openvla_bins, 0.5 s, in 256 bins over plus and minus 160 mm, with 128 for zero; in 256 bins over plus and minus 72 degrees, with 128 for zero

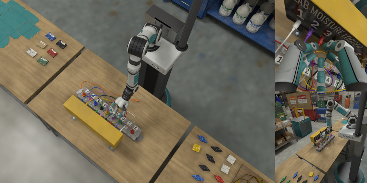R -158 166 1858, -49 80 34, -63 -60 50, 28, tips 0 -22 147, 20 -7 146, 13 18 147, -13 18 146, -21 -7 147. Base. Camera 1965, 6 -42 -90

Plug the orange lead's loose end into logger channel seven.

144 95 122 130 120 111 45 128 128 128 128 128 128 128 128 128 128 128 128 128 128 128 128 128 128
